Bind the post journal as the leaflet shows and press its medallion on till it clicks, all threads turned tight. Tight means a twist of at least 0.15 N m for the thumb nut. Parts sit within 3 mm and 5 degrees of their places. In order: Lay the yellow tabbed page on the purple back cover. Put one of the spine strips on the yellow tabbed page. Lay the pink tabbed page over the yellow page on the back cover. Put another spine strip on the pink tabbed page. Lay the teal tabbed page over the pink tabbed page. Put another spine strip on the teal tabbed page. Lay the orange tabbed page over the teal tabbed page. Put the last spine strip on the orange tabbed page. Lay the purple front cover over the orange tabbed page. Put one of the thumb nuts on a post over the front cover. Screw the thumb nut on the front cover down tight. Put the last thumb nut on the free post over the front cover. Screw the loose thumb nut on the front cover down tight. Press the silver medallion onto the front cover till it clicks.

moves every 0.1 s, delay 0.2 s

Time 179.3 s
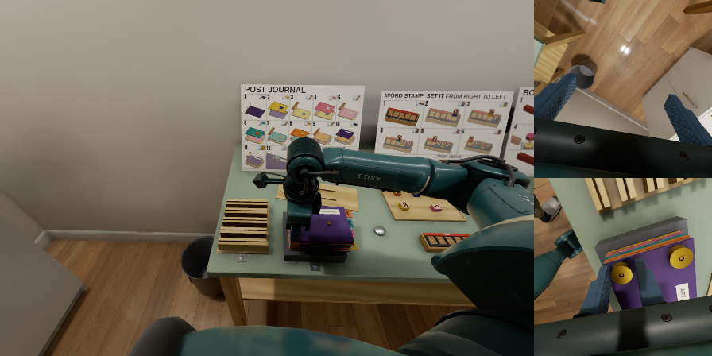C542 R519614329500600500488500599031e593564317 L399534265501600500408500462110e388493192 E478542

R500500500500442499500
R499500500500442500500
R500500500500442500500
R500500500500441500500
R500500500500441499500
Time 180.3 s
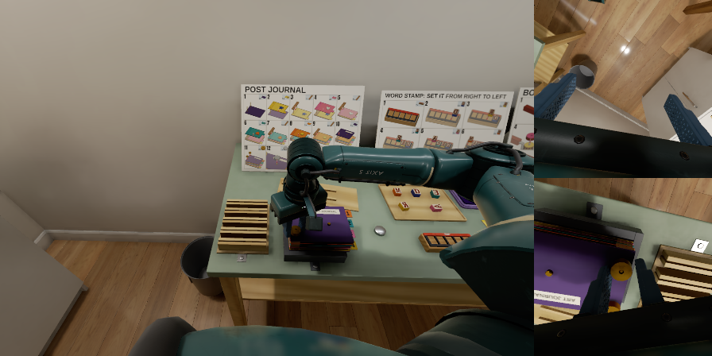C542 R519615329500600500418500443024e593559319 L399534265501600500408500462110e388493192 E478542

R499500500500546500500e500501500
R499500500500557501500
R499500500500559501500
R499500500500558501500
R498500500500558501500
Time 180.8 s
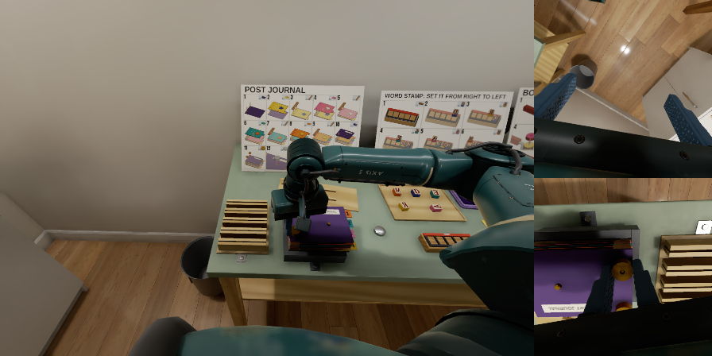C542 R519615329501600500400501503024e593560318 L399534265501600500408500462110e388493192 E478542

R498500500500559501500
R497500500501559502500
R497500500501559502500
R497500501501559502500
R497500501501559501500
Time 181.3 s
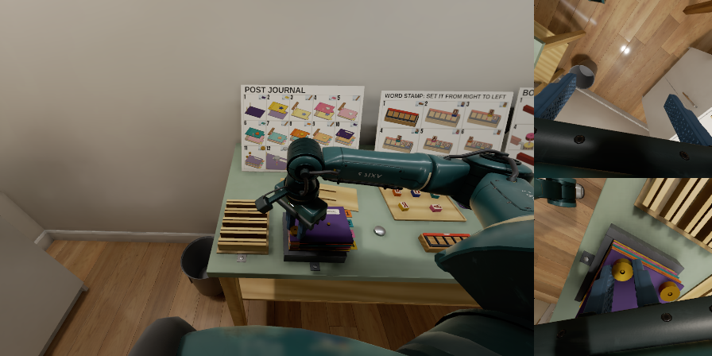C542 R519615329501600499452501588024e593563317 L399534265501600500408500462110e388493192 E478542

R497500502501560501500
R497500502501560501500
R498500503501560502500
R498500503501559502500e500504498
R498500503501559501500
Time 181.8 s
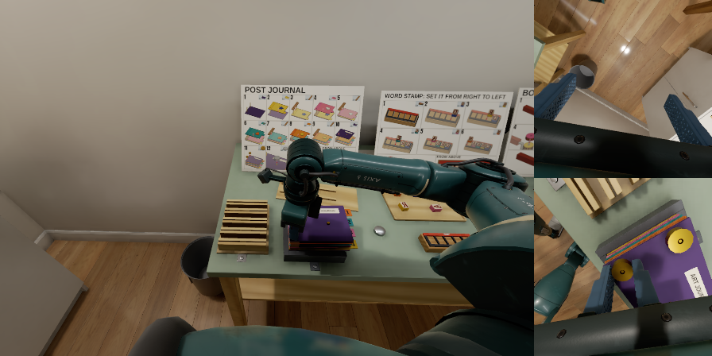C542 R519615328501600499560500580024e592567316 L399534265501600500408500462110e388493192 E478542

R498500504501559501500
R499500504501559501500
R499500504501560501500
R499500504501560500500
R499500504501560500500
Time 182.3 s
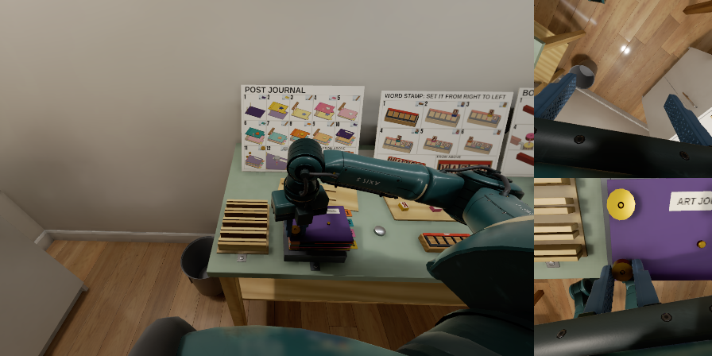C542 R519615328500600499599500488024e592570315 L399534265501600500408500462110e388493192 E478542

R500500503501556500500
R500500503501536500500
R500500503501515500500
hold
hold
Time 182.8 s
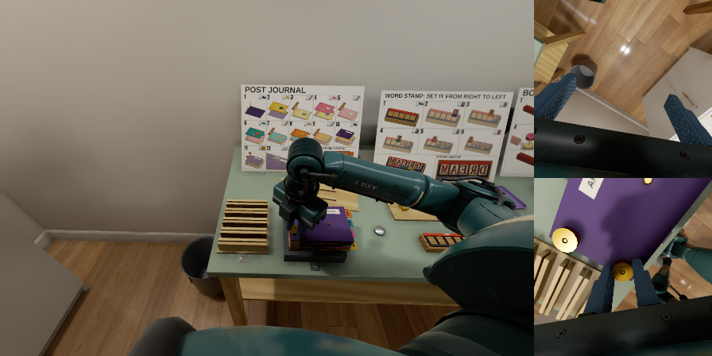C542 R519614328500600499566499425024e591574314 L399534265501600500408500462110e388493192 E478542

R500500500500500500500
hold
hold
hold
R500500502500498500510
R500500503501493500507
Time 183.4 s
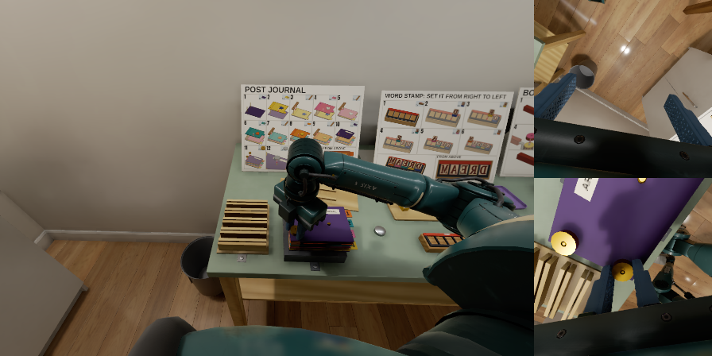C542 R519615328500600499566499425024e591574313 L399534265501600500408500462110e388493192 E478542

R500500502501475500500
R500500500500455499500
R500500500500444499500
R500500500500442500500
R500500500500442500500
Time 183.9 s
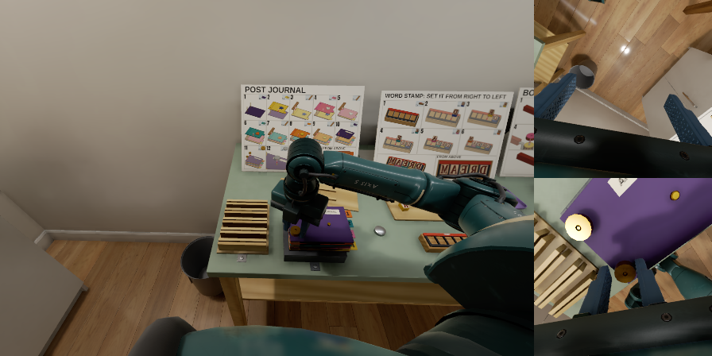C542 R519615329500600500598500480031e591571315 L399534265501600500408500462110e388493192 E478542

R500500500500442499500
R500500500500441499500
R500500500499442500500
R500500500499441500500
R500500500500442500500
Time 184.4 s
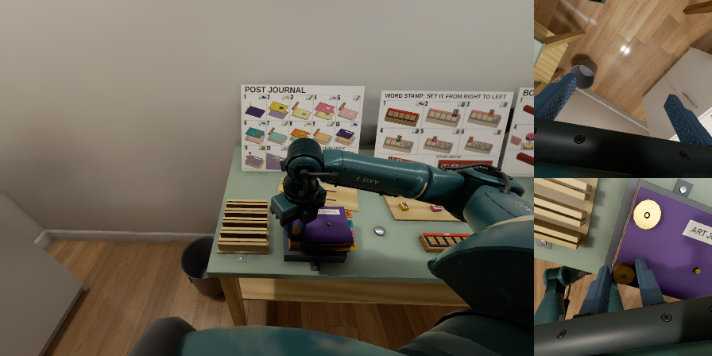C542 R519615329500600499566500575031e592567316 L399534265501600500408500462110e388493192 E478542

R500500500500442500500
R500500500500442499500
R500500500500442499500
R500500500500442500500
R500499500500441500500
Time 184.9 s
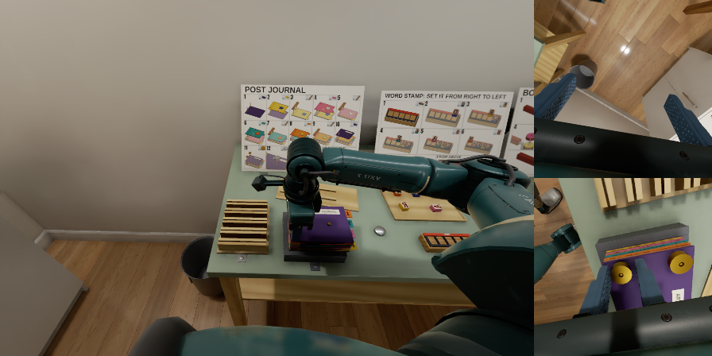C542 R519615329501600500479500598031e593564317 L399534265501600500408500462110e388493192 E478542

R500500500500442500500
R500500500500442500500
R500500500500442499500
R500500500500442499500
R499500500500441499500
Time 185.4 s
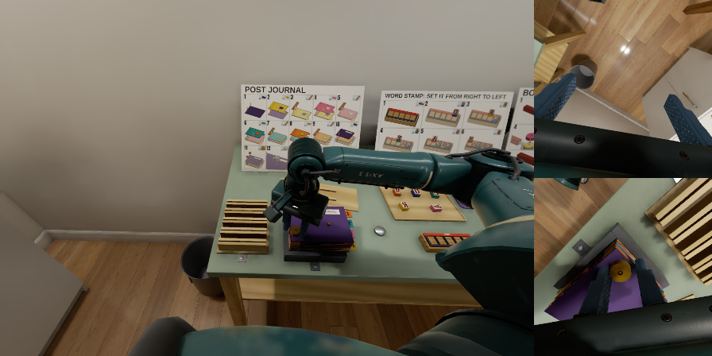C542 R519615329500600500402500520031e593561318 L399534265501600500408500462110e388493192 E478542

R500500500500442500500
R500500500500446500469
R501500500500467499500
R500500500500494499500
R500500500500524500500
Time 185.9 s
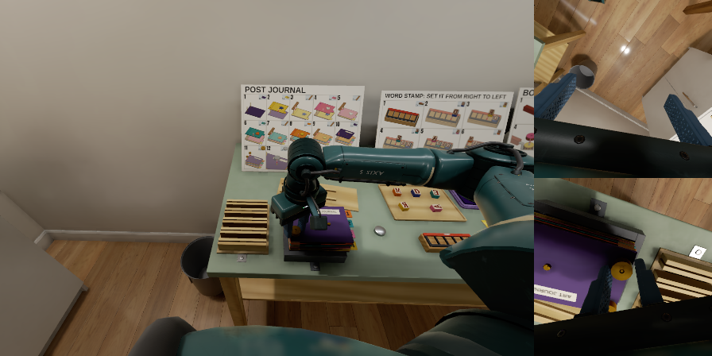C542 R519615329500600500418500443025e593559319 L399534265501600500408500462110e388493192 E478542

R500500500500546501500
R499500500500556501500e500503499
R499500499500558501500
R498500499500558501500
R498500499500558501500
